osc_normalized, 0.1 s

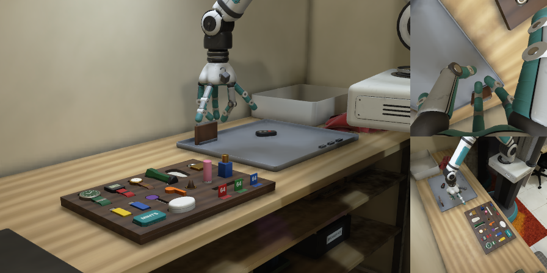R 596 -39 898, 0 0 -100, 98 -21 0, 23, tips 0 -20 147, 113 -37 129, 12 16 146, -12 16 147, -112 -36 130. Base. Camera -108 1140 1179, 52 -82 -24, -85 -53 -1

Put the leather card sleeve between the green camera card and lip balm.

[0.119, -0.119, -0.011, -0.004, 0.001, 0.014, 0.70, 0.000, 0.000, 0.000, 0.000, 0.000, 0.000, 0.000, 0.000, 0.000, 0.000, 0.000, 0.000, 0.000, 0.000, 0.000, 0.000, 0.000, 0.000]
